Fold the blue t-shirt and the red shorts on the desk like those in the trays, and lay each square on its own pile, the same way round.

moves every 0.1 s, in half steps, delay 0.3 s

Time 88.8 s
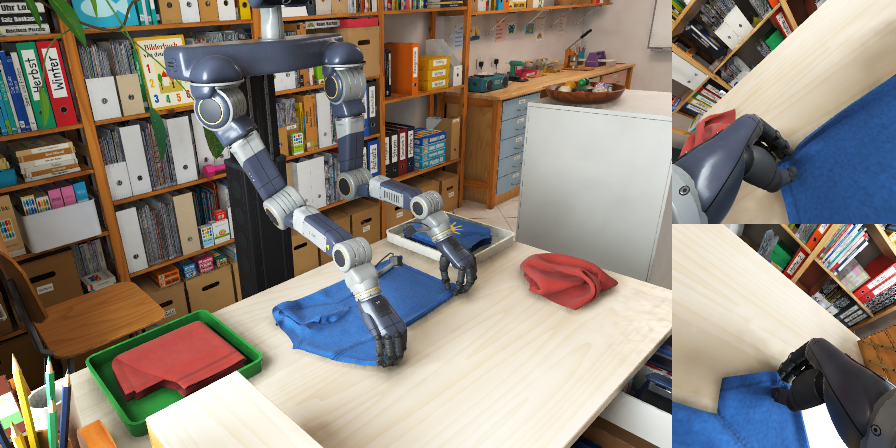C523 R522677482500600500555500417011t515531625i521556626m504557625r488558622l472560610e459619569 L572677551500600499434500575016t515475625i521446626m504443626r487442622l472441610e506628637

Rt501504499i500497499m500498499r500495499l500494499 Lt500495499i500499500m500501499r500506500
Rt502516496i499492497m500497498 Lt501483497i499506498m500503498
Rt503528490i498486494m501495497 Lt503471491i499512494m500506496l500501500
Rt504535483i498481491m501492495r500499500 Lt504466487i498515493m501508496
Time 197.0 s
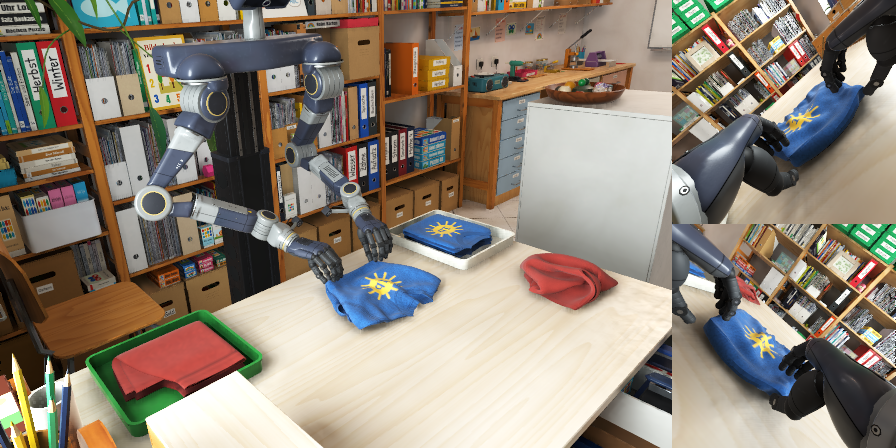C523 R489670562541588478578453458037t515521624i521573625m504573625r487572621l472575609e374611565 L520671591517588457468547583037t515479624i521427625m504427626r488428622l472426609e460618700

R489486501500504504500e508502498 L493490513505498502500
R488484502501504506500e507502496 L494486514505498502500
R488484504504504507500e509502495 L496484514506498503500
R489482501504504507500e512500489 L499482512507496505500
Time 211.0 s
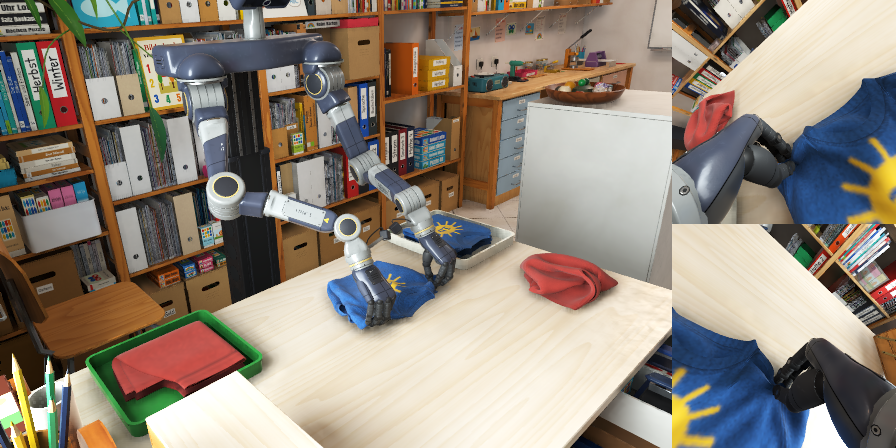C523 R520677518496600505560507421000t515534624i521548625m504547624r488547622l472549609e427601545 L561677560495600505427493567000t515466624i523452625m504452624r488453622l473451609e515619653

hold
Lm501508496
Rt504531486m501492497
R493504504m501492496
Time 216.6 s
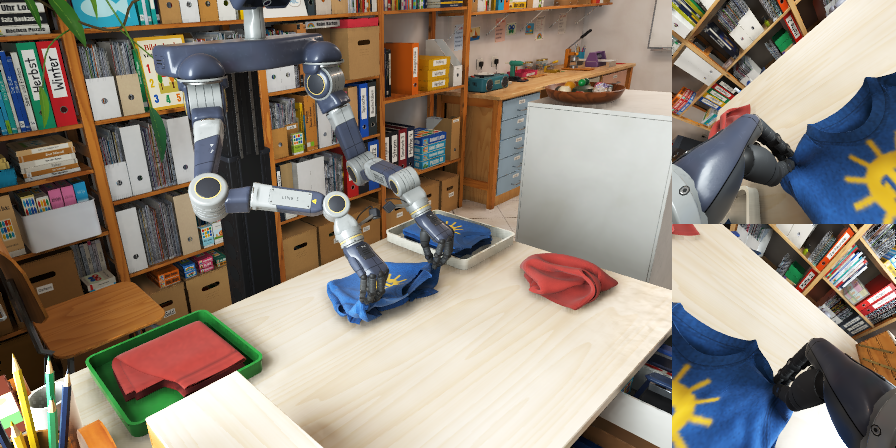C523 R517661521502600499563498422000t516535624i521548625m506546625r488547622l472549609e417600542 L560662561502600498430503571000t515464624i521450626m505451625r488453622l473452609e513621659

R485466515496498497500 L490464515495504496500
R484466513495498496500e506486490 L488466516495504496500
R483466516494498497500 L488466516495502496500
R483464516495498498500 L488466516495502496500
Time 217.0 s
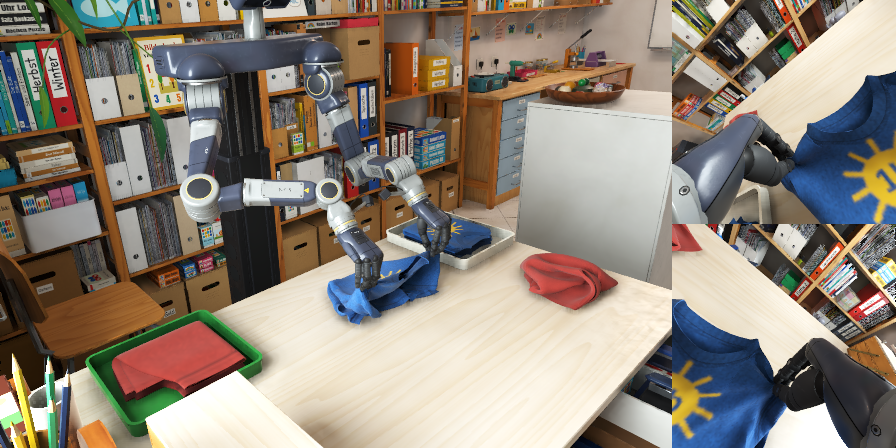C523 R514653523504600495563493423000t516535624i521548625m506546625r488547622l472549609e413600541 L559653563504600495431507572000t515464624i521450626m505451625r488453622l473452609e512622661

R484466517496498497500 L486466517497504495500
R482466517495498496500 L486466517497504495500
R482468517495498496500 L486466517495502496500
R483470518496498497500e506486490 L487470518496502497500
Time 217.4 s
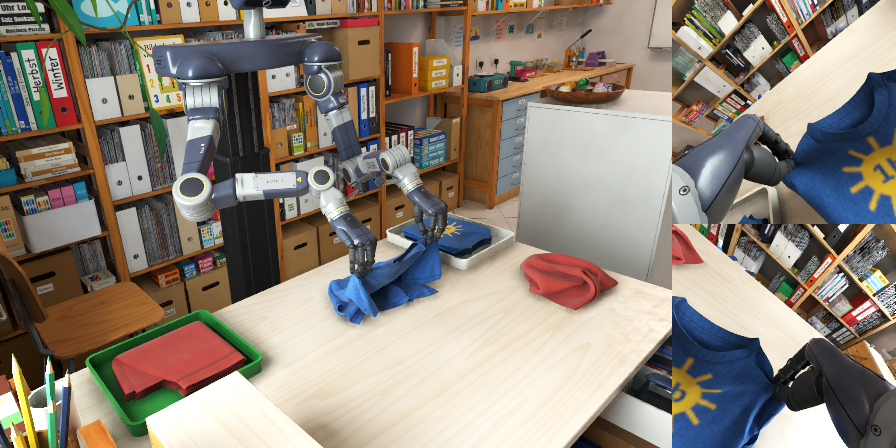C523 R512646525507599491564489424000t516535624i521548625m506546625r488547622l472549609e409599540 L557646566507599491432511573000t515464624i521450626m505451625r488453622l473452609e509624663

R484474517496498497500 L486476517496502497500
R489480513 L489482513
R491488509497498499500 L491488509499502498500
hold
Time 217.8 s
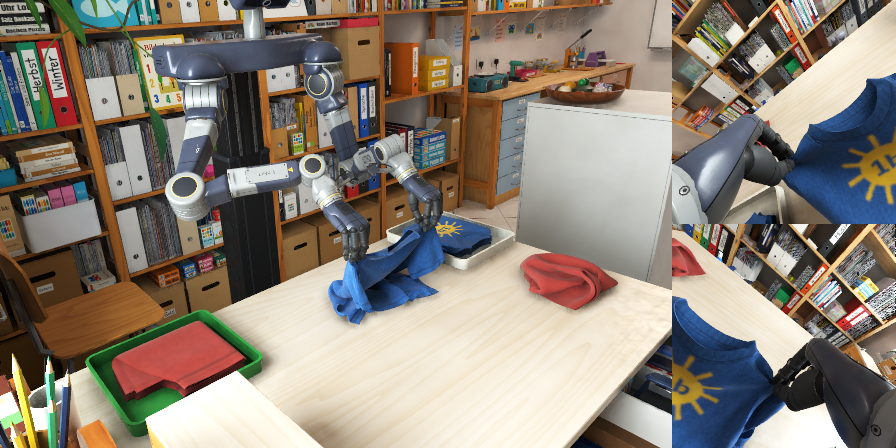C523 R508638528511599488565484425000t516535624i521548625m506546625r488547622l472549609e406598540 L554638569510599488434516574000t515463624i521450626m505451625r488453622l473452609e507625665

hold
L497502504
hold
hold
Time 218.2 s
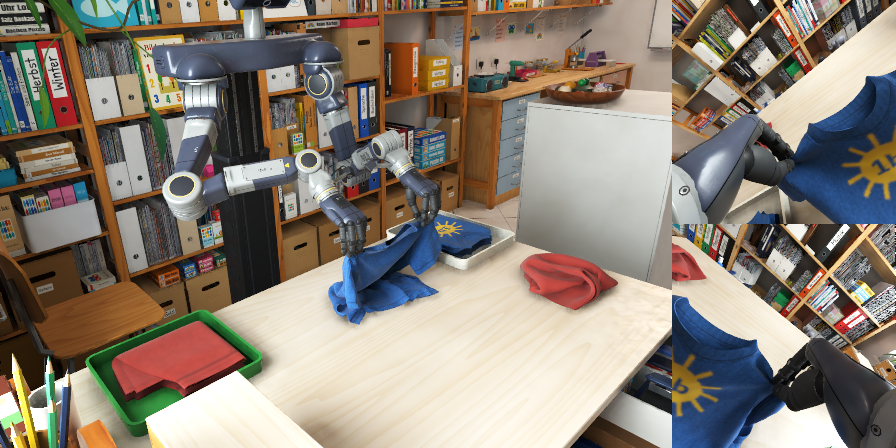C523 R507635529512598487565482426000t516535624i521548625m506546625r488547622l472549609e404598540 L553635570511599487435517574000t515463624i521450626m505451625r488453622l473452609e506625666

hold
R495502503 L496502505
hold
R496504505 L496504505
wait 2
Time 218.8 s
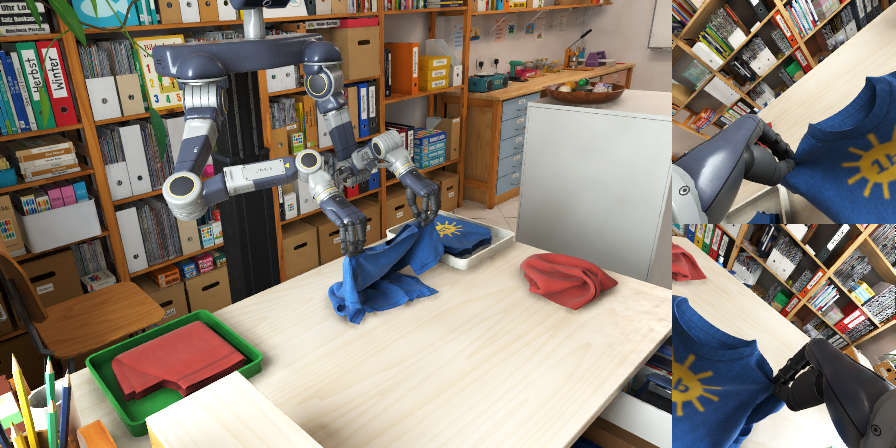C523 R507635529512598487565482426000t516535624i521548625m506546625r488547622l472549609e404598540 L553635570511599487435517574000t515463624i521450626m505451625r488453622l473452609e506625666

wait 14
R496494502497500499500 L496494502497500499500
R496486500496500497500 L498486501496500497500
R496478497495500496500 L499478498495500496500
R497472495493500495500 L497472495494500494500
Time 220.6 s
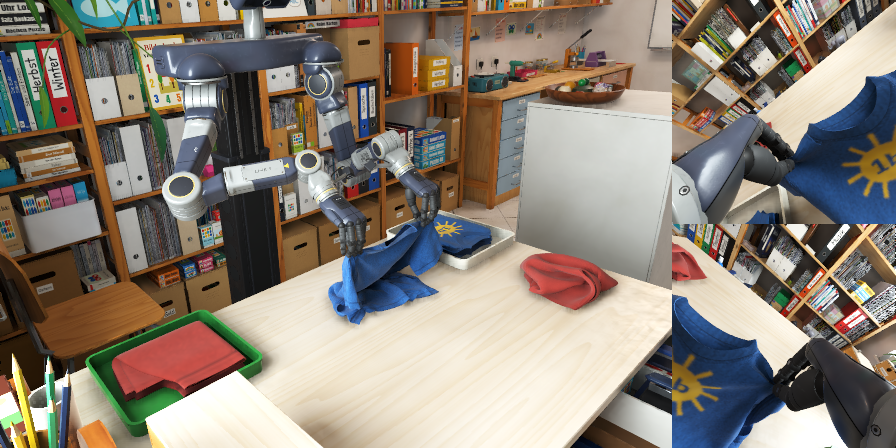C523 R507635529512598487565482426000t516535624i521548625m506546625r488547622l472549609e404598540 L553635570511599487435517574000t515463624i521450626m505451625r488453622l473452609e506625666

R498462492492500493500e515480485 L498462492492500493500
R499456489492500493500 L500456491491500491500
R500452487489500492500 L501450488490500490500
R500448487488500490500 L500448487490502490500
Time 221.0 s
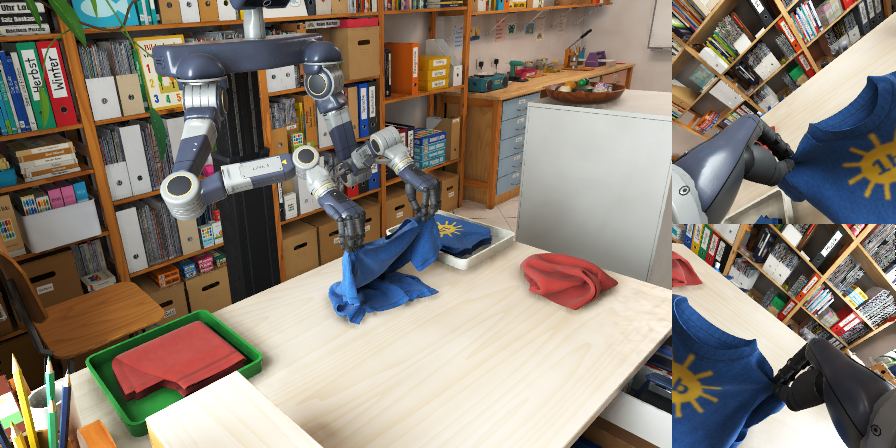C523 R507631528514598484565479427000t516535624i521548625m506546625r488547622l472549609e403597540 L553631569513598484435521573000t515463624i521450626m505451625r488453622l473452609e507625665

R500446484488500490500 L501448486490502490500e547478473
R502448483489500492500 L502448483488500490500
R502450483491500491500e516474483 L504448482488500490500
R504450482491500491500e514474483 L503450480490500490500
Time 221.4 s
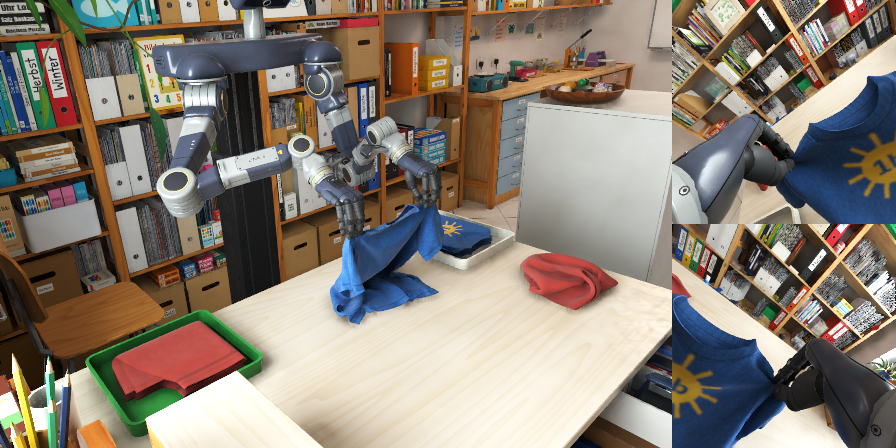C523 R508621525520595477563470428000t516535624i521548625m506546625r488547622l472549609e402594538 L554621566520595478437530571000t515463624i521450626m505451625r488453622l473452609e510623663

R502450478488500490500e515476485 L503452480491500491500
R503452480489500492500 L503454480491500491500
R505454479491500491500 L505454479491500491500
R507454478491500491500t503532485 L506452477489500492500
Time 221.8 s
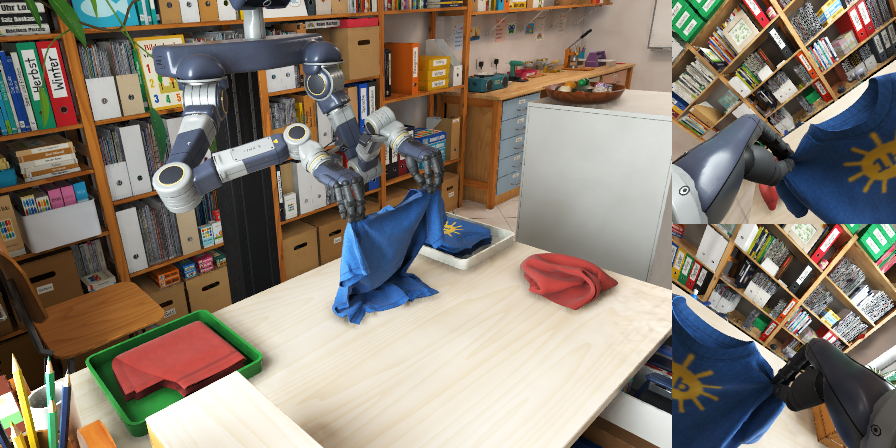C523 R509608519527591470560459431000t516535624i521548625m506546625r488547622l472549609e402590535 L556608561527591469440541568000t515463624i522450626m505451625r488453622l473452609e515621659

R506456477492500493500 L506454477491500491500
R506456474492500493500e518474488 L507456476492500493500
R508456473491500491500e518474488 L509456475492500493500
R508456473491500491500 L508456473491502491500
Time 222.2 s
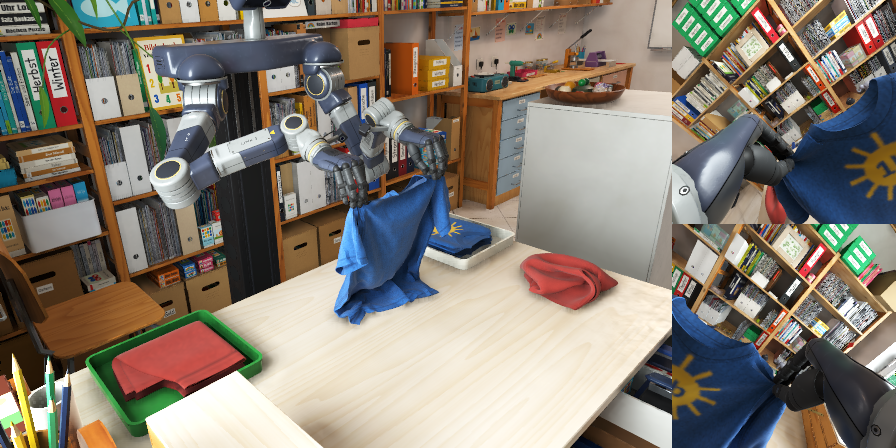C523 R510597514533587463557450435000t516534624i521548625m506546625r488547622l472549609e402587533 L557597555533587463442549565000t515463624i522450626m505451625r488453622l473452609e520617654

R510458472492500493500 L507458471491502491500
R512458471492500493500 L509456470492500493500
R511458469492500493500 L511458469492500493500
R511458469492500493500 L513458468492500493500
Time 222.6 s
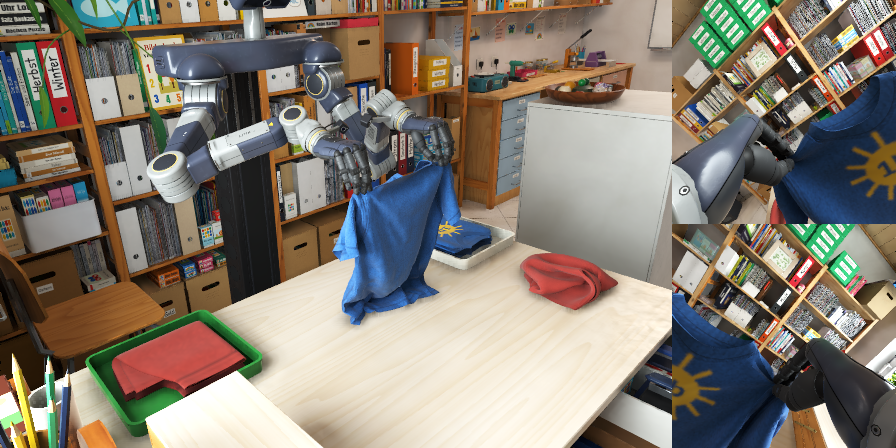C523 R513587507538582458554443438000t516534624i521548625m506546625r488547622l472549609e402582531 L560587549537583458446556562000t515463624i522450626m505451625r488453622l473452609e525612648

R513458468492500493500e528474489 L512458467492500493500
R513460466492500493500 L512458467492500493500
R515460465492500493500 L513460466492500493500e522456465
R515460465492500493500 L514462463494500492500
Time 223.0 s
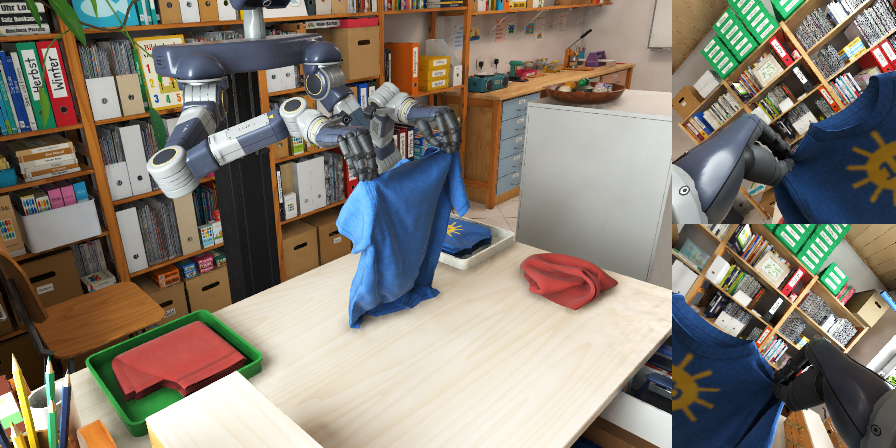C523 R515579500541578454552438441000t516534624i521548625m506546625r488547622l472549609e403579530 L563579542541578453448562559000t515463624i522450626m505451625r488453622l473452609e528607642

R514462463494500494500 L517462464494500492500
R516462462494500494500 L514462463493500495500
R515466465493500495500 L512466464493500495500
R514468467493500495500e541478496 L513470466493500495500
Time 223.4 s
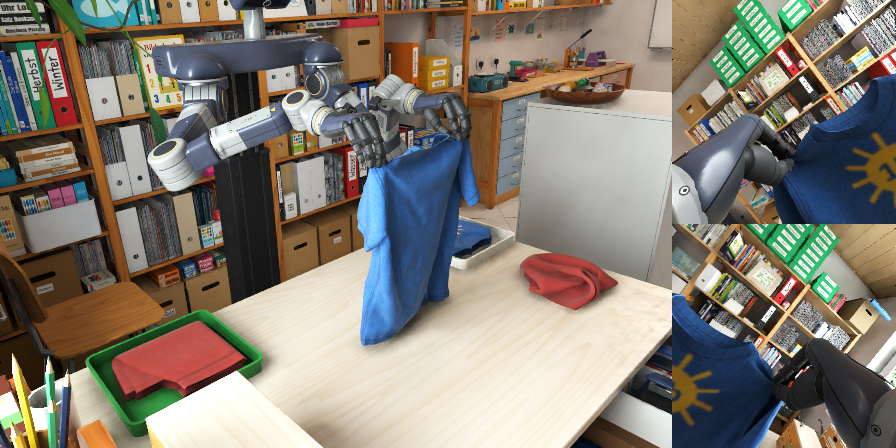C523 R519570492545574449549432445000t516534624i521548625m506546625r488547622l472549609e405574528 L566569533544574449451568555000t515463624i522450626m505451625r488453622l473452609e532600636

R512474471495500496500e539478497 L512474471495500496500
R511478478495500496500e538482498 L509478479496500497500
R508484485e538488500 L506484486496500497500
R504490491 L504488491
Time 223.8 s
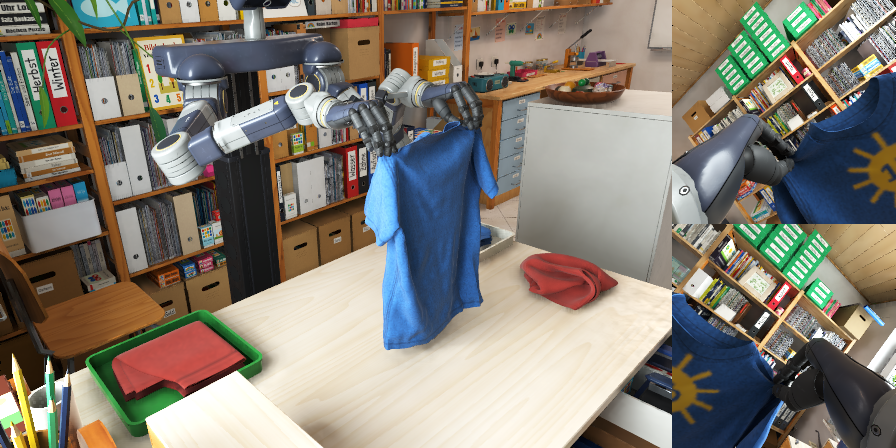C523 R523561481548569446546428448000t516534624i521548625m506546625r488547622l472549609e408570527 L570561523548569446454572552000t515463624i522449626m505451625r488453622l473452609e533593630

R501494497499500498500 L501494497499500498500
L498498501
L497500504
hold
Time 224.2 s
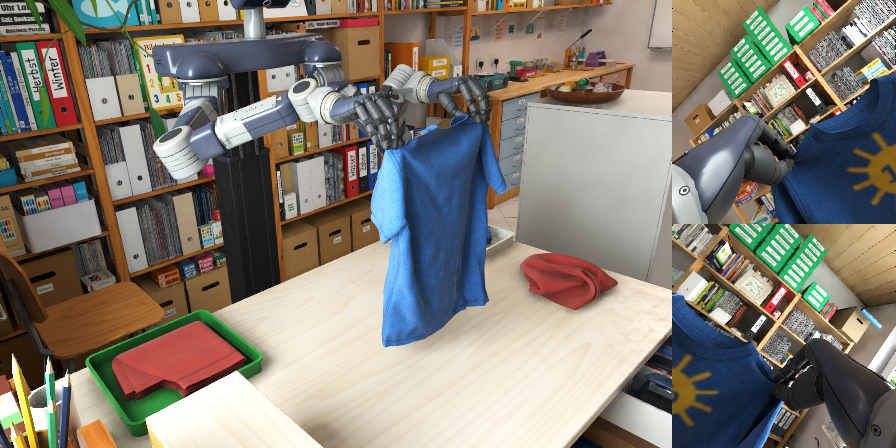C523 R526557477549567444544426450000t516534624i521548625m506546625r488547622l472549609e410567526 L573557518549567444455574550000t515463624i522449626m505450625r488453622l473452609e533589627

hold
hold
hold
R498498505 L498500505
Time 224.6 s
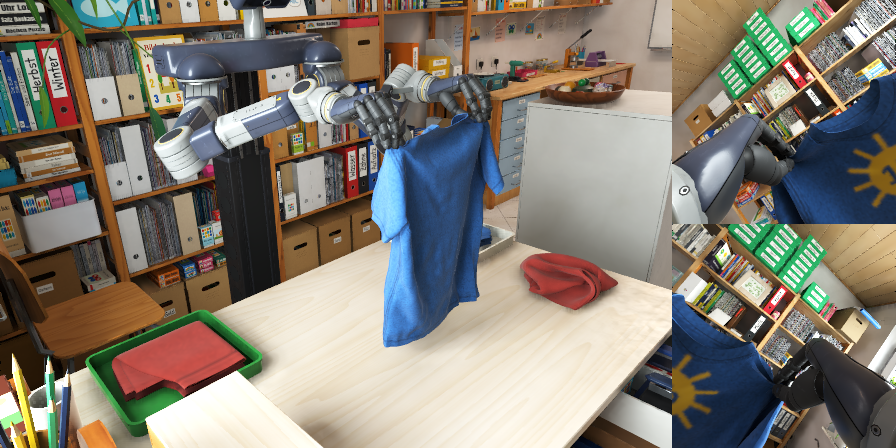C523 R526557476549567444544425450000t516534624i521548625m506546625r488547622l472549609e410568526 L573557518549567444456574550000t515463624i522449626m505450625r488453622l473452609e533589627

hold
hold
hold
R500500504
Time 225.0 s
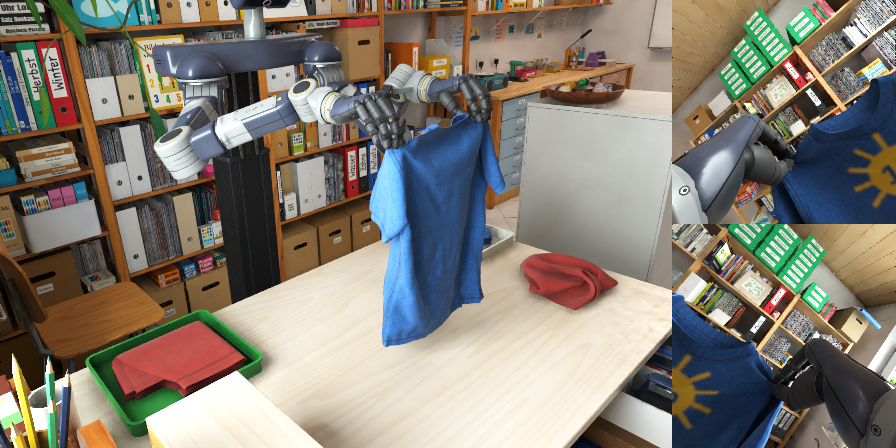C523 R526557476549567444544425450000t516534624i521548625m506546625r488547622l472549609e410567526 L573557518549567444456574550000t515463624i522449626m505450625r488453622l473452609e533589627

hold
R498500505
hold
hold
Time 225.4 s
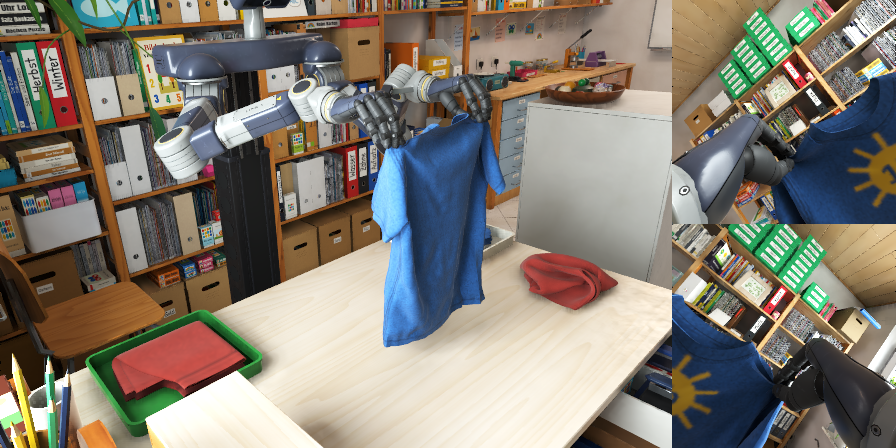C523 R526557476549567444544425450000t516534624i521548625m506546625r488547622l472549609e410567526 L573557518549567444456574550000t515463624i522449626m505450625r488453622l473452609e533589627

hold
hold
hold
hold
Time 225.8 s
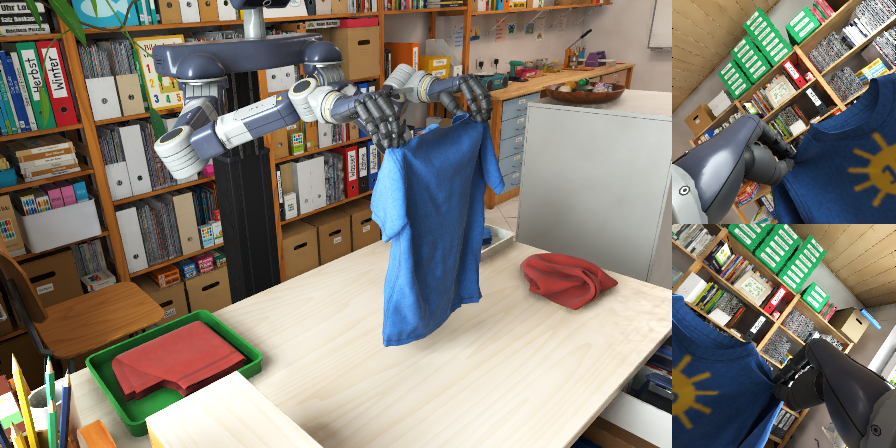C523 R526557477549567444544425450000t516534624i521548625m506546625r488547622l472549609e410567526 L573557518549567444456574550000t515463624i522449626m505450625r488453622l473452609e533589627

hold
hold
hold
Re533504503
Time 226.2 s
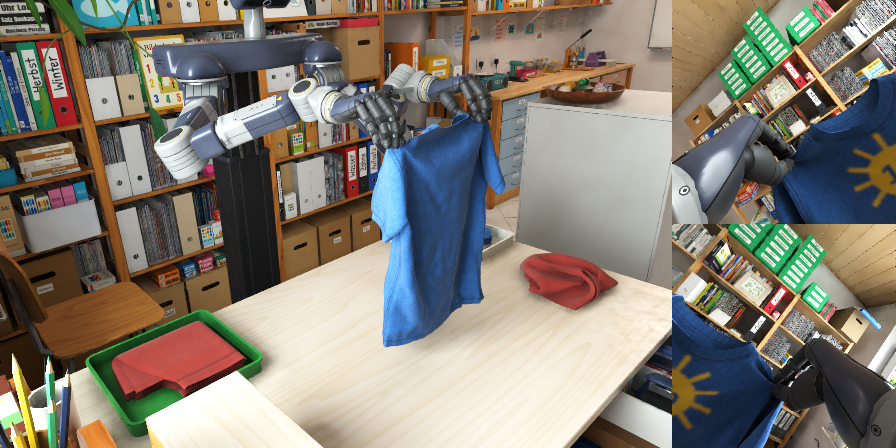C523 R526557477549567444544425450000t516534624i521548625m506546625r488547622l472549609e410567526 L573557518549567444456574550000t515463624i522449626m505450625r488453622l473452609e533589627

Re543526509
Re554548516
Re560556522
Re562552526
Re563544528
Re563538528
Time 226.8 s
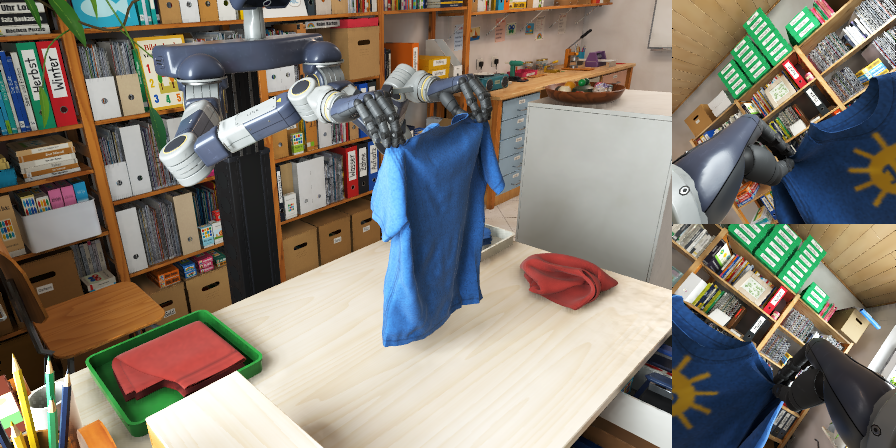C523 R526556477550567444544425450000t516534624i521548625m506546625r488547622l472549609e413573528 L573557518549567444456574550000t515463624i522449626m505450625r488453622l473452609e533589627

Re563532529
Re563528532
Re563522532
Re561516533
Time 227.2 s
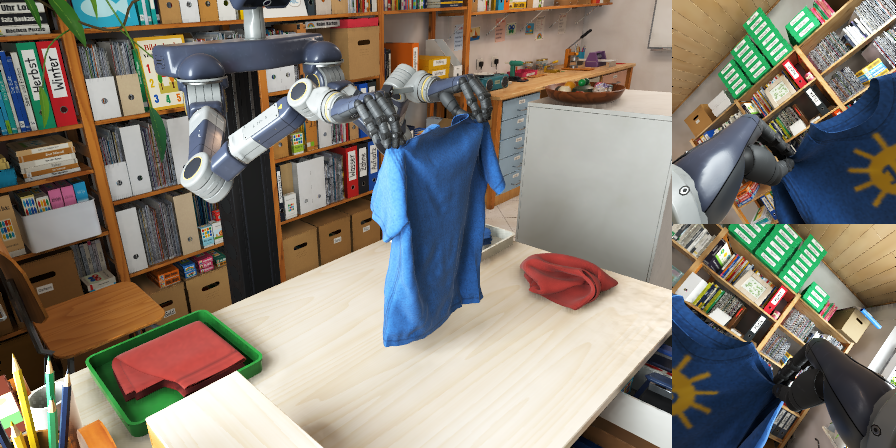C523 R526557477549567444544426450000t516534624i521548625m506546625r488547622l472549609e421586534 L573557518549567444456574550000t515463624i522449626m505450625r488453622l473452609e533589627

Re561510533
R500498504e556504529 L499500503
R504500498e542492514 L503500496499500498500
R508500489497500499500e527480499 L506498490
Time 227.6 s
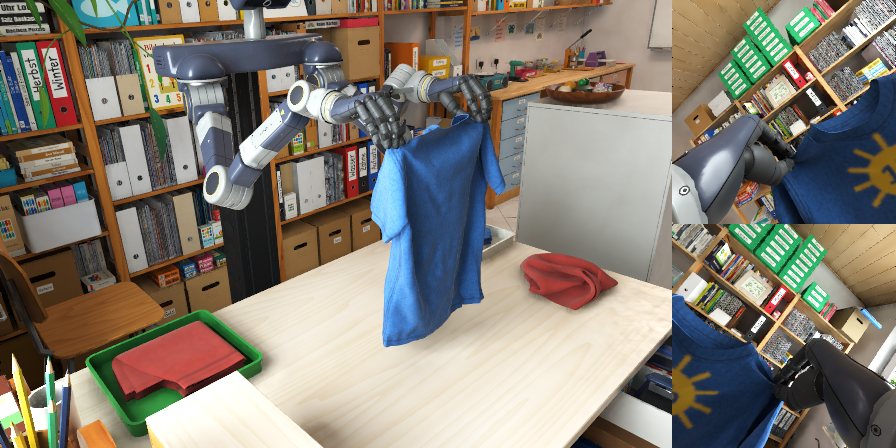C523 R526557477549567444544426450000t516534624i521548625m506546625r488547622l472549609e431594542 L573557518549567444456574550000t515463624i522449626m505450625r488453622l473452609e533589627

R510498481496500497500 L510500481496500497500
R514498475495500496500 L515500476
R516500471 L517500473495500496500
R520502469496500497500 L519500472495500496500
